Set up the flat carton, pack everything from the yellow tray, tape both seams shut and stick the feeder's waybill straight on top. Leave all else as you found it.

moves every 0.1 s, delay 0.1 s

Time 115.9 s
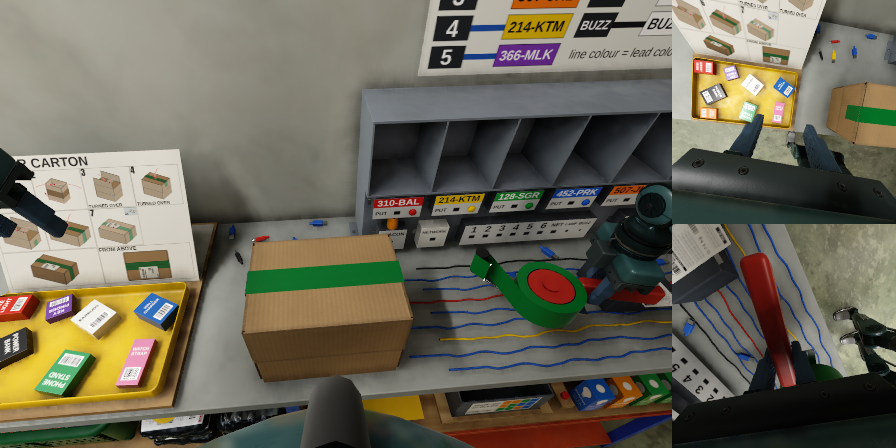C544 R623634338499600500476499403022e622576262 L406575324500596526600499500056e368539247 E500544

R523545499500505500500
R509549499
R502546500
R499535500
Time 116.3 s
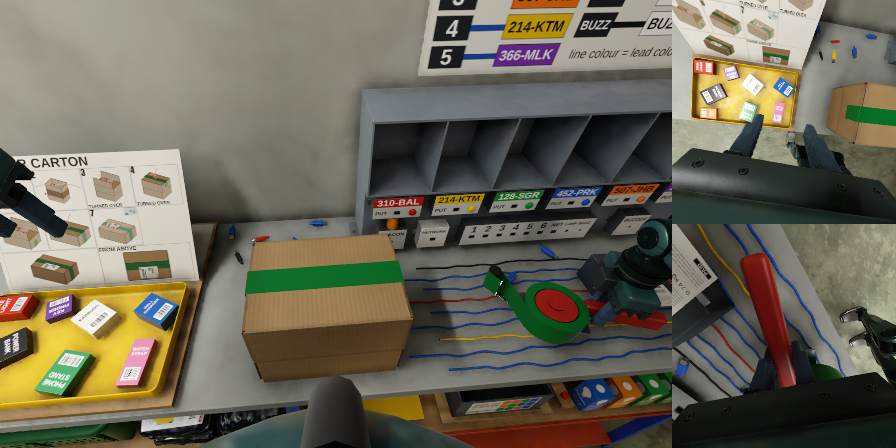C544 R629653337500600499472499404022e617582265 L406575324500596526600500500056e368539247 E500544

R499523500
R500515500
R499513500
R499508500
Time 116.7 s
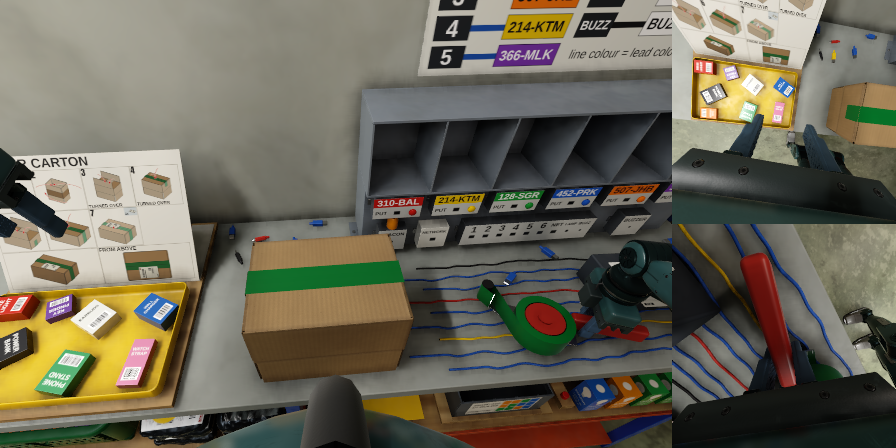C544 R629662338498600501472500404022e613585267 L406575324500596526600500500056e368539247 E500544

hold
hold
hold
R500501499500500498530
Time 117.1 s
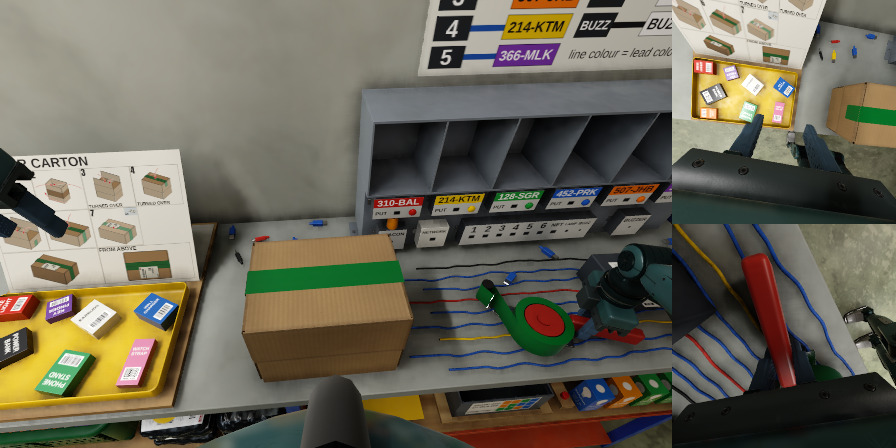C544 R629663338498600500472500404022e613585267 L406575324500596526600500500056e368539247 E500544

hold
R500500499499500499500
hold
hold
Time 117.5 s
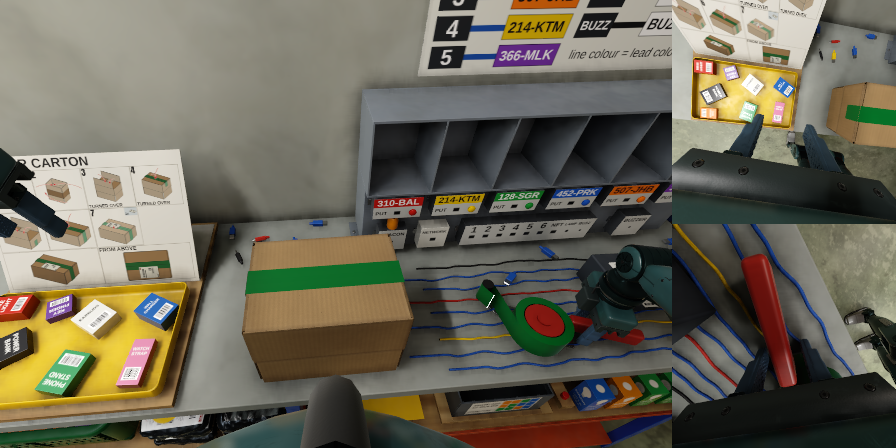C544 R629663337500600500472500404052e613586267 L406575324500596526600499500056e368539247 E500544

hold
hold
R500496500
R500491500
R501479500
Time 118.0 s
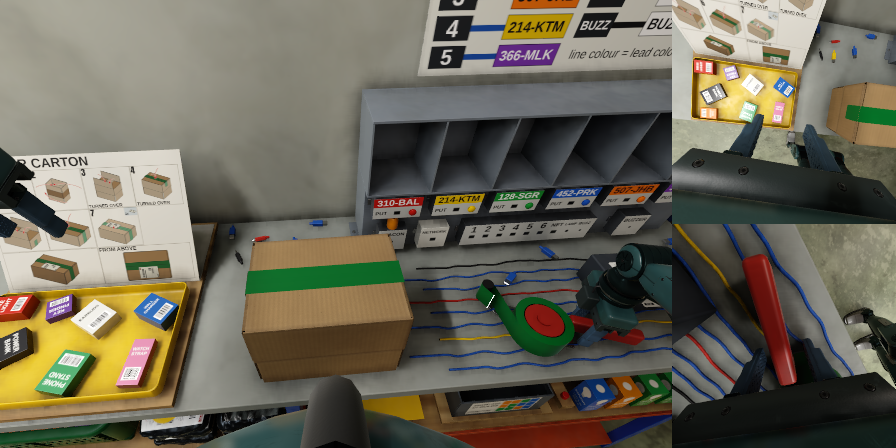C544 R629661337500600500472500404052e614585266 L406575324500596526600499500056e368539247 E500544

R500467500e515486492
R500456500
R500450500
R500448500
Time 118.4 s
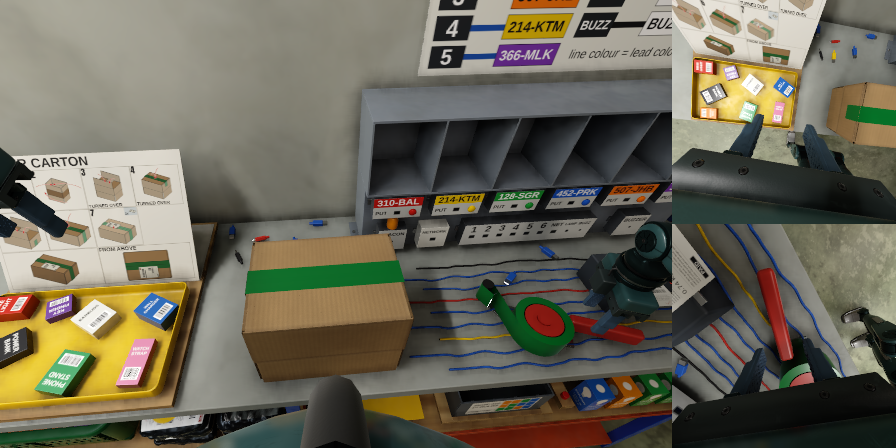C544 R629647337500600500472500404052e619580264 L406575324500596526600500500056e368539247 E500544

R500451500
R500469500
hold
R500500500
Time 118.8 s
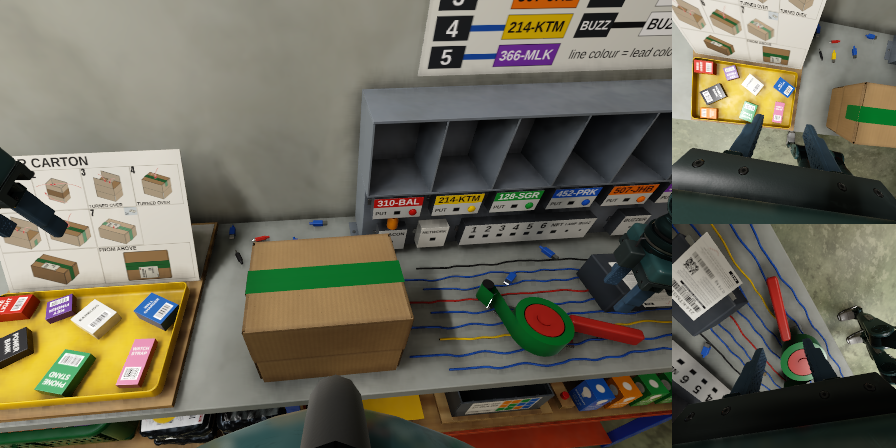C544 R629630337500600500472500404052e623574262 L406575324500596526600499500056e368539247 E500544

hold
hold
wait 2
R500500499
hold
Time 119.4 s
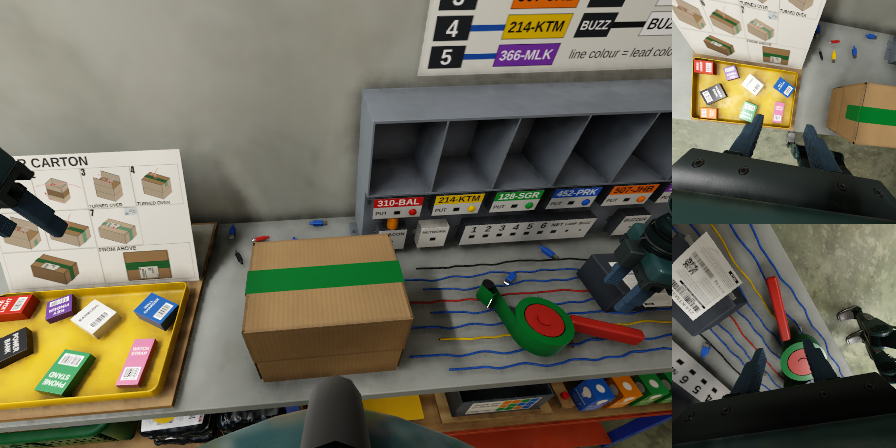C544 R629630337500600500472500404052e623574262 L406575324500596526600500500056e368539247 E500544

hold
hold
R488498503508491503500 L512511503503505489494
R475495506516483506500 L525521506506511478500
R469493506520479507500 L530525507507513474500
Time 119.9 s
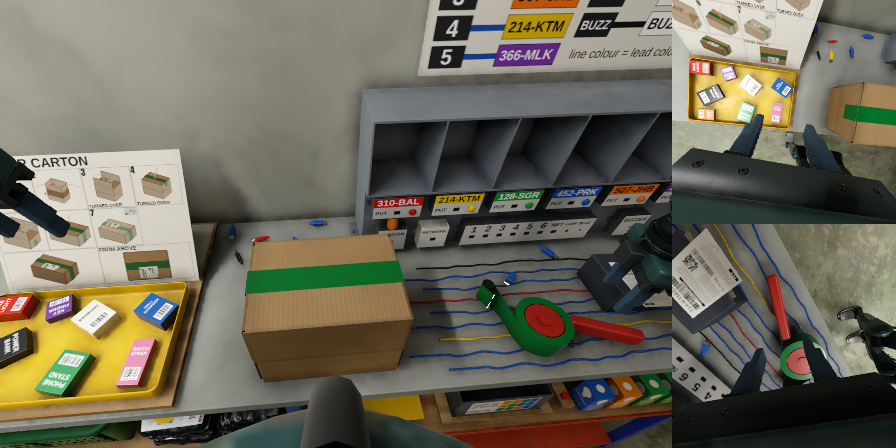C544 R625630338497600507480507402052e625574257 L409578325512595528599489495050e367540243 E500544

R469493507520479508500 L530523507507514473500
R469493507519479508500 L530523507507514473500
R468492506519479508500 L529522507508513473500
R468492506520479508500 L528522507508513473500
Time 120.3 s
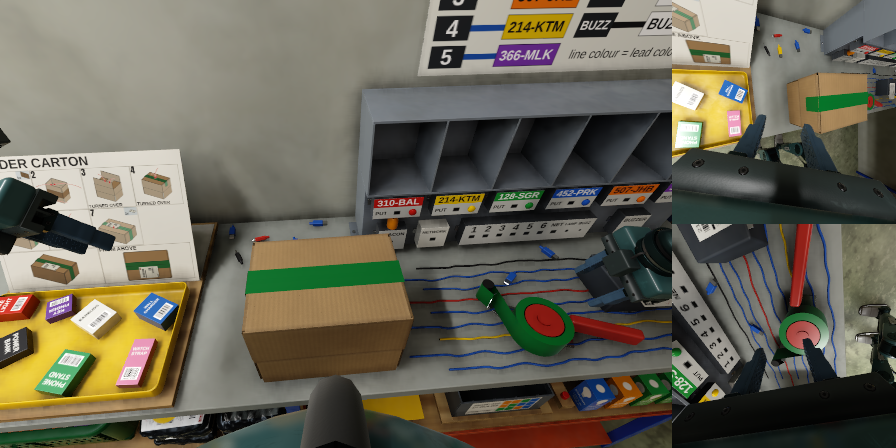C544 R614627340483594529504530405052e628573249 L420587327547583531588459476050e367541241 E500544

R468492505520478508500 L528522506507513473500
R468492505519478508500 L528522506507513473500
R469492504519480508500 L526521506507512474500
R474493503516483506500 L521516505506510478500
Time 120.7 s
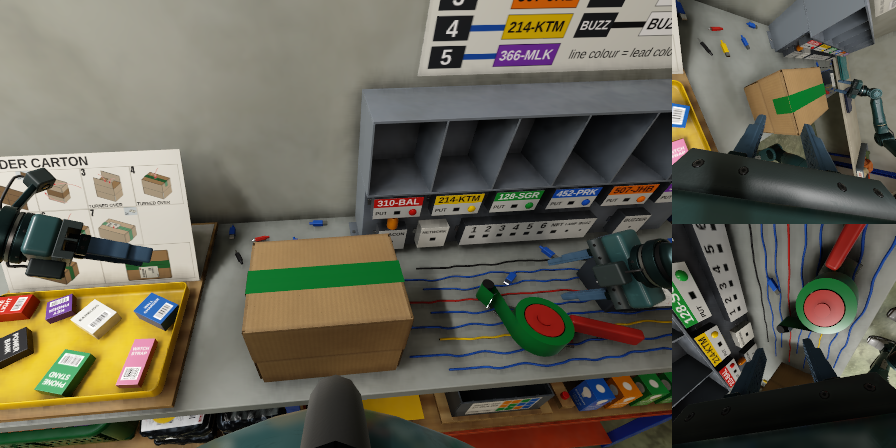C544 R599623343458578547529560426052e627576241 L433597330583550524555431453050e369548251 E500544

R480495502512487505500 L516512503505508483500
R483495502511488504500 L514510502505507486500e509529513
R482495501511487505500 L515511502505507485500e513540511
R476493501514484506500 L517515502505510481500e522553514
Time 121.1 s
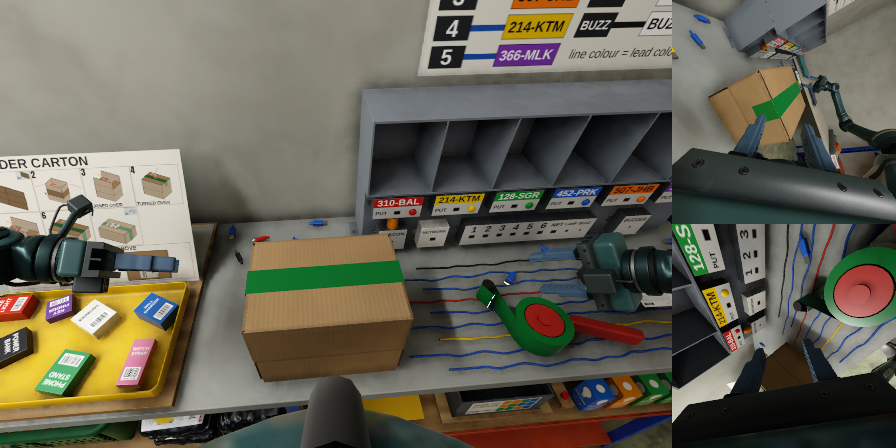C544 R590620344443565551537575446052e624582241 L440603332595526516530424442050e373560257 E500544

R471491502518481507500 L519517502509511481500e529556517
R469491501520479507500 L518522502517509492500e526545509
R469490500520479508500 L515523501525505504500e518531501
R469490499520479508500 L512523501529503509500e514525496
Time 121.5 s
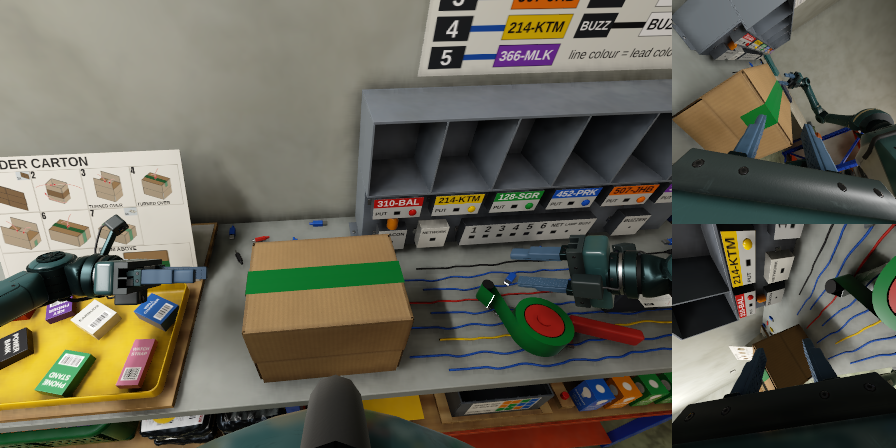C544 R578617344424545547540589478052e616592244 L448611333600507504508433426050e383580261 E500544

R469490500520479507500 L511523501529503510500e511519495
R470491499520479507500 L510523502528503510500
R471492499519479507500 L510522502528503510500
R471492498519479507500 L511522502528503511500
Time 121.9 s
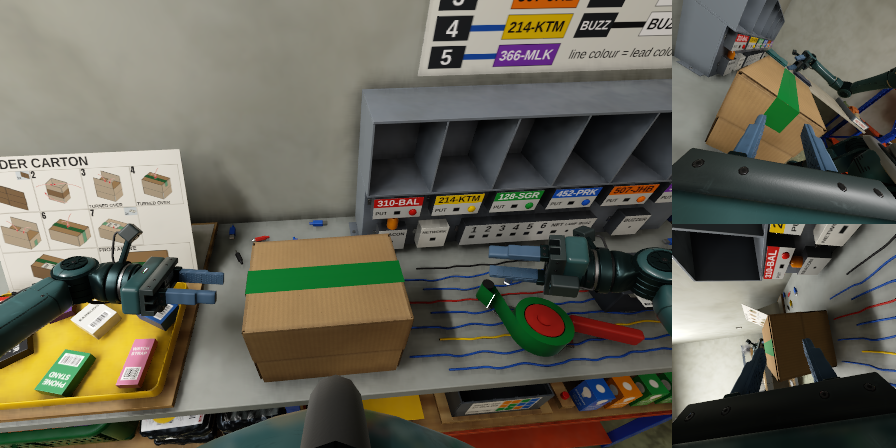C544 R567613344410527533532594511052e610597250 L452619333598518505511466407050e387585260 E500544

R471491498520478507500 L509520501525503509500
R472492497520479507500 L505511501515501505500
R473494497519479507500 L502504500505500502500
R475498496520480506500
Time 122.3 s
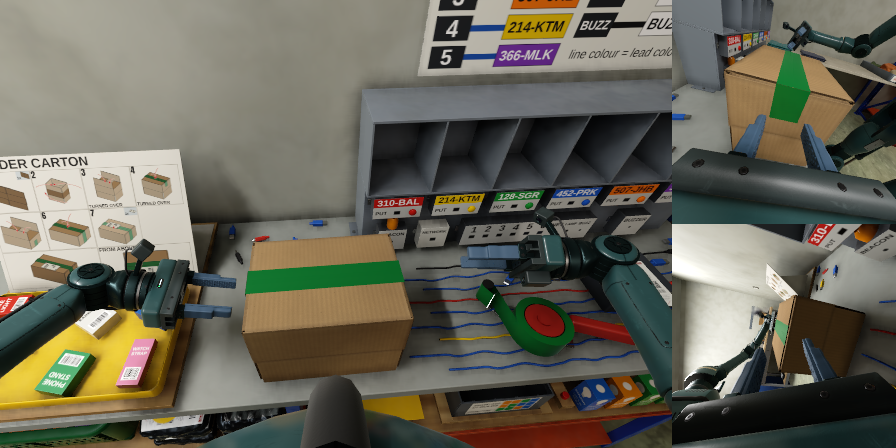C544 R555610343401511509513588546052e600599263 L455627334596527509509500400050e389588259 E500544

R479502497522482504500
R483509498524488500500
R485515499527494497500
R487519499529497496500
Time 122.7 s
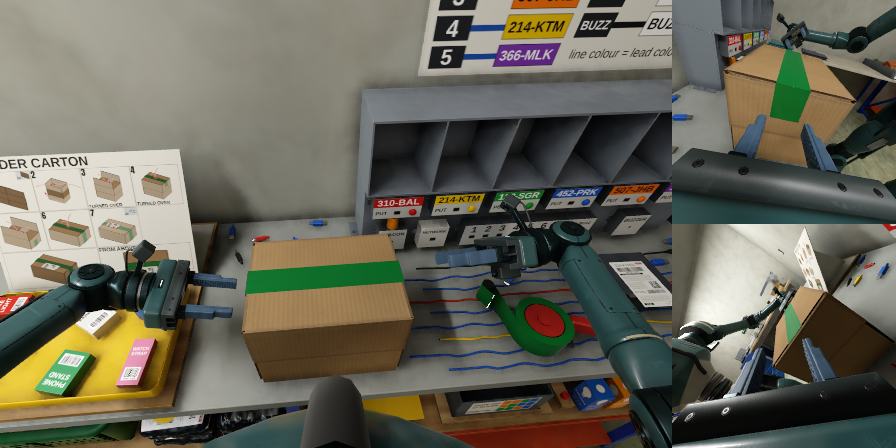C544 R545612341401507486494566575052e591598275 L455627334596528509509500400050e388588259 E500544

R489522499529497495500
R490523500529497495500
R490523500529497495500
R490522500529497495500e499504493
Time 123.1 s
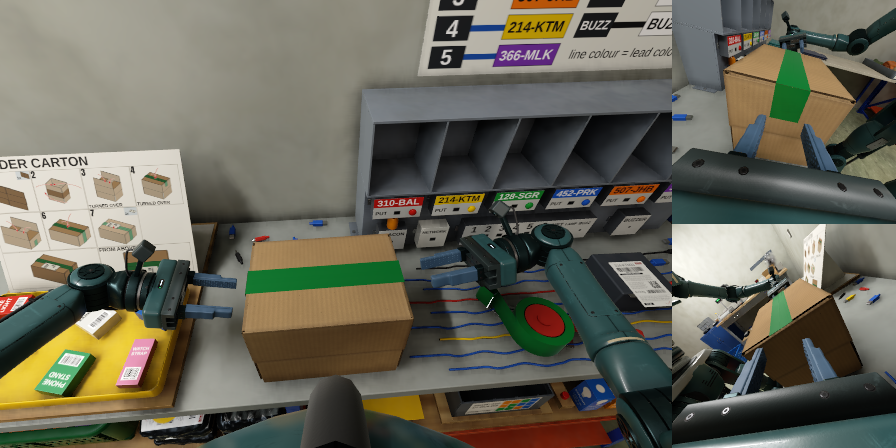C544 R540621341403520487493529596052e589600273 L455627334596528509509500400050e388588259 E500544

R492519500526497496500e500504493
R496511500515498498500
hold
hold
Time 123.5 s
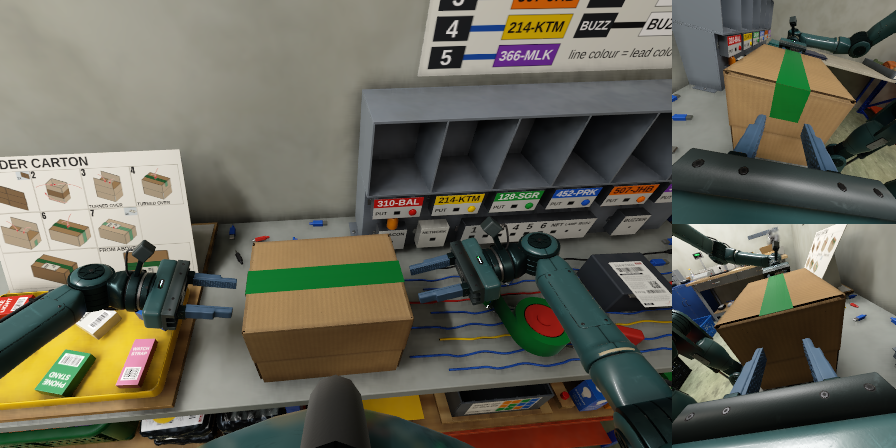C544 R537627341404527491490500600052e589602272 L455627334596528509509500400050e388588259 E500544

hold
hold
R506495502495508487500 L495484500498500515522
R512490504490516474500 L491467500497501531500
R516486504488520469500 L494460499497501538500
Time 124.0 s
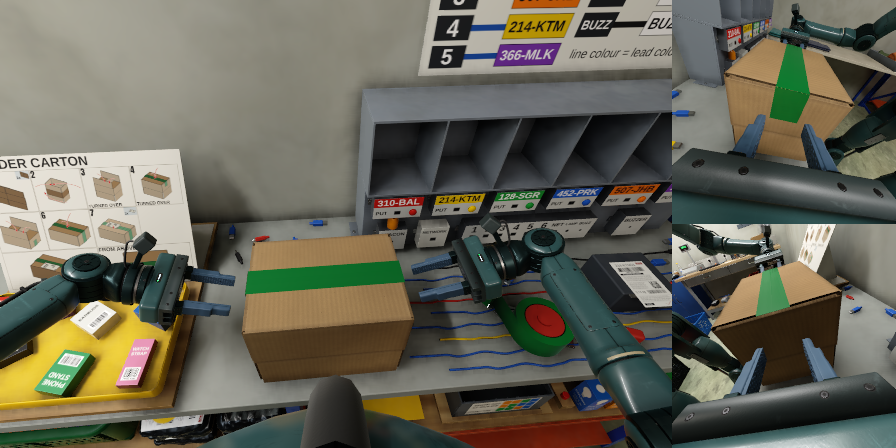C544 R540625342410544499502508600052e595601268 L454621334588548508509500400060e382579260 E500544

R517487504488521470500 L502466500497500537500
R518487504488521470500 L519475503497500532500
R520486503488521470500 L536483504497500527500
R524488502487521471500 L549489505498500524500e535496554
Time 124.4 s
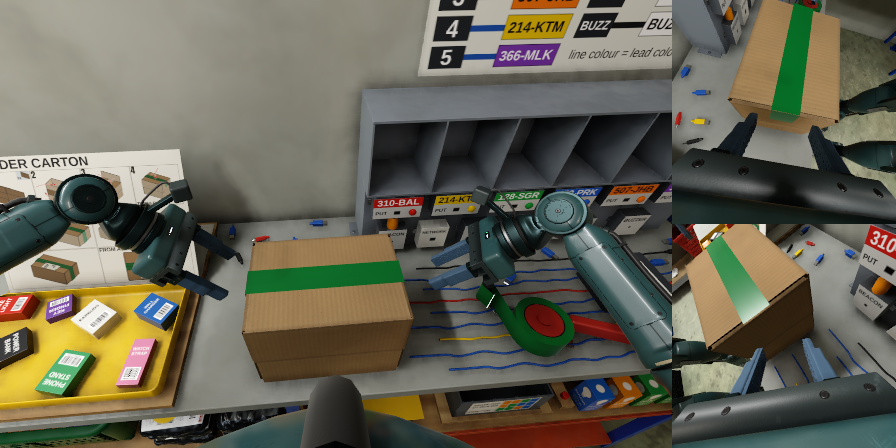C544 R546620343435576510533516593052e603596267 L458610334560580505509500400072e381569268 E500544

R528491501487523474500 L554490506498499524500
R531495500487528481500 L555491505498500524500
R534499499489534488500 L552491504498500523500
R537502498490536492500 L533494502499500514500
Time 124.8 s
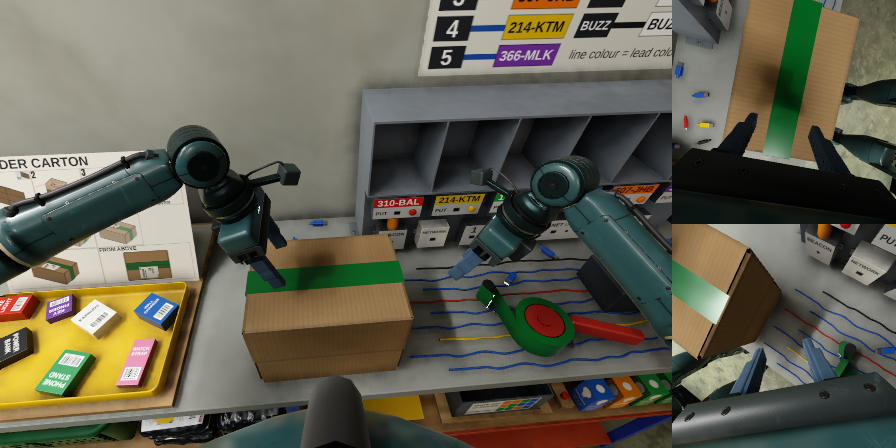C544 R558617344468594512570515570052e607588273 L481606336529596502509500400072e400567292 E500544

R539504497490537492500 L512498501500500505500
R539505497490537492500
R540505496490537492500 L499500500
R541506496490536492500e508492498
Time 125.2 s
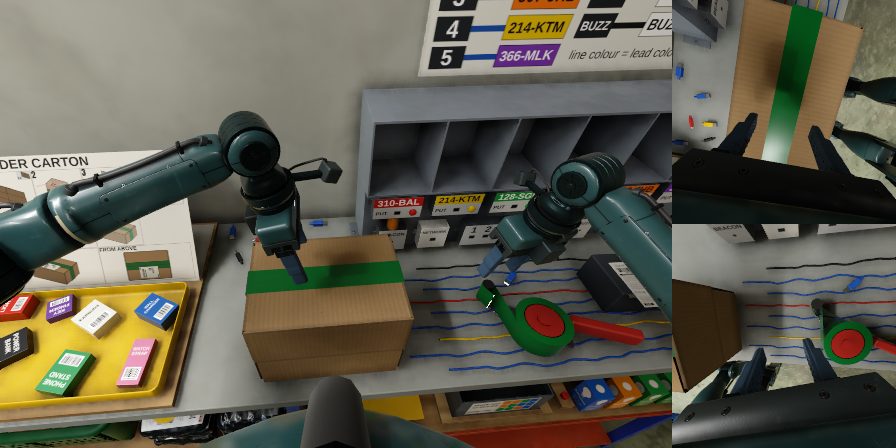C544 R577619342488599509598511515052e611586270 L486605337520598502509500400072e411564300 E500544

R540506496491536492500e509490500
R538506496492537494500e512487499
R536506496494537496500e511489497
R535506497497538498500
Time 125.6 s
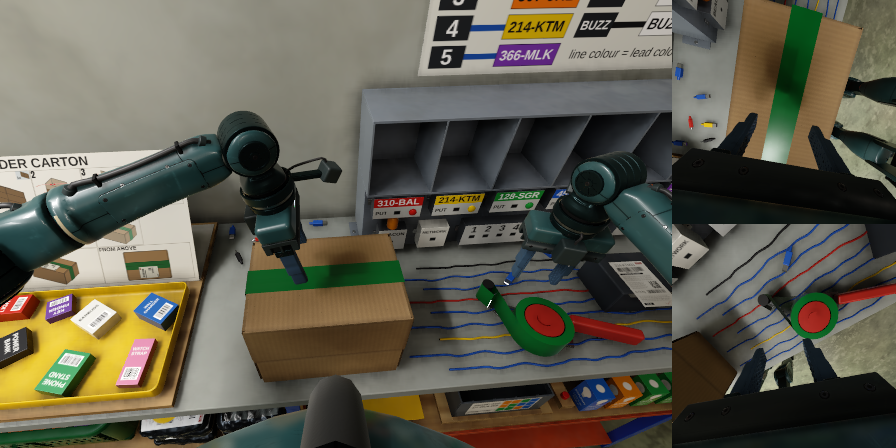C544 R593621341499600501592501462052e615582269 L486605337521598502509500400072e411564300 E500544

R533508497499539499500
R532508497500539499500
R532508498500538499500
R533508498501538500500
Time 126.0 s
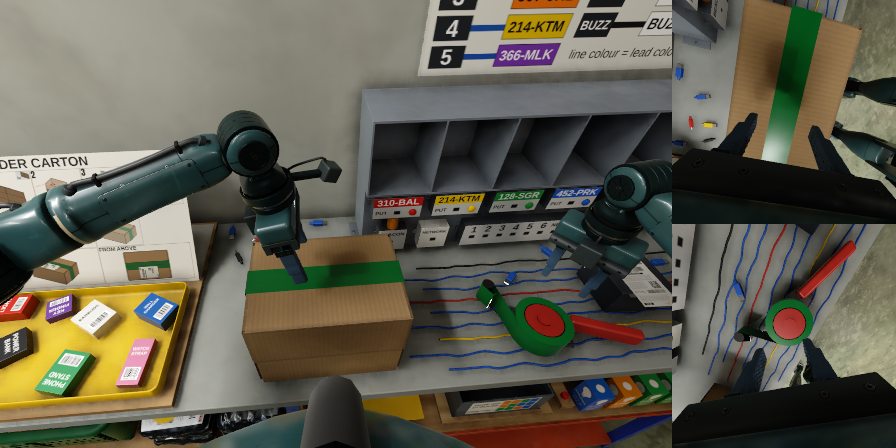C544 R607625339500600500557500418052e616582266 L486605337521598502509500400072e411564300 E500544

R533508498501538500500
R533508497500539499500
R531509498500538499500
R529513498500536499500
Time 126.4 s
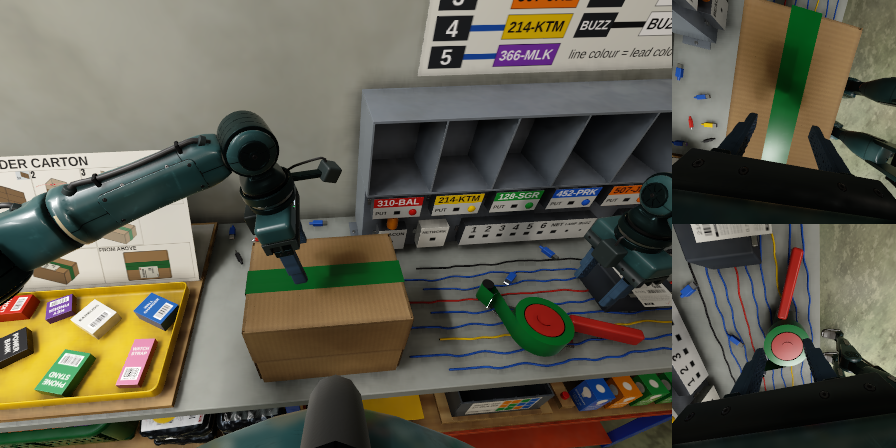C544 R621628338500600500504500400052e617583264 L486605337521598502509500400072e411564300 E500544

R526520498500533500500
R516536499500520500500
R507546500
R502534500
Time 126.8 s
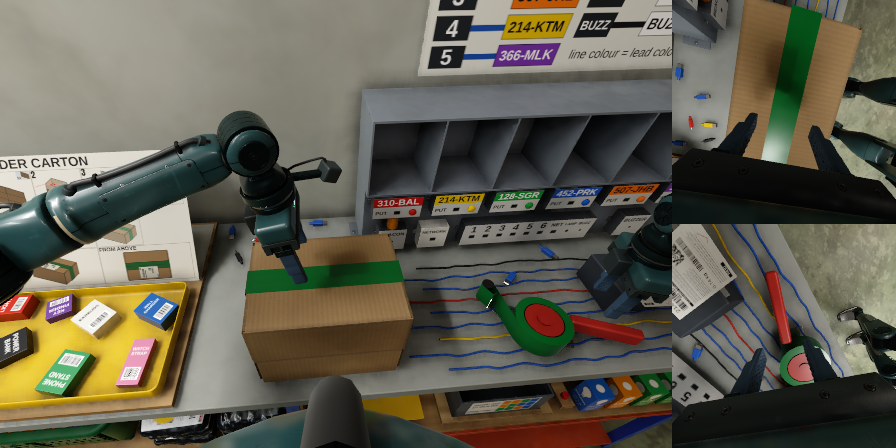C544 R628639338499600499473499404052e615585264 L486605337521598502509500400072e411564300 E500544

R501513500501500499500
hold
hold
hold
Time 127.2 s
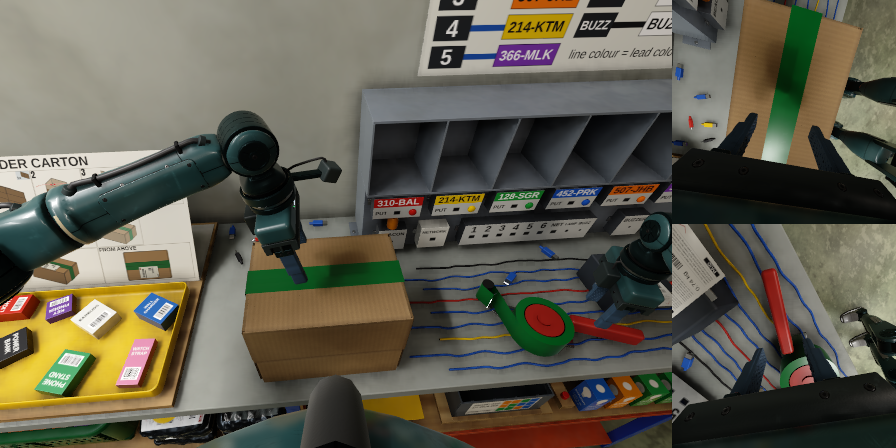C544 R628645338500600500473500404052e613588264 L486605337521598502509500400072e411564300 E500544

hold
R500514500
R500527500
R500531500
R501526500
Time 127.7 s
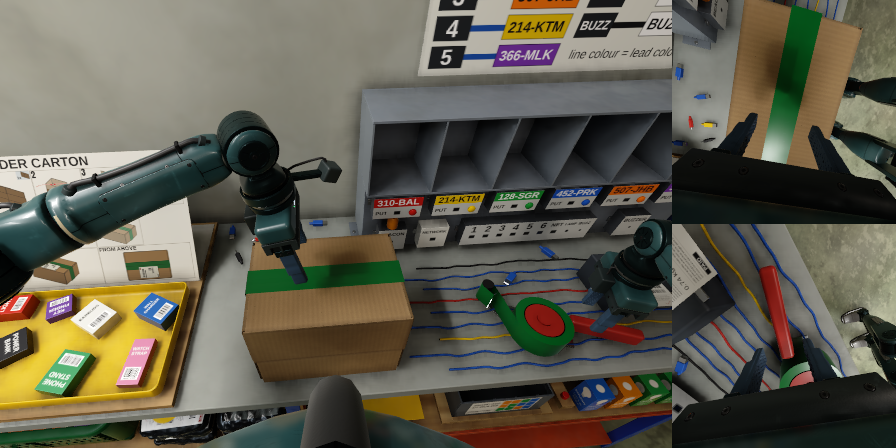C544 R628651338500600500473500404052e611589265 L486605337521598502509500400072e411564300 E500544

R500524500
R500522500
R500514500
hold
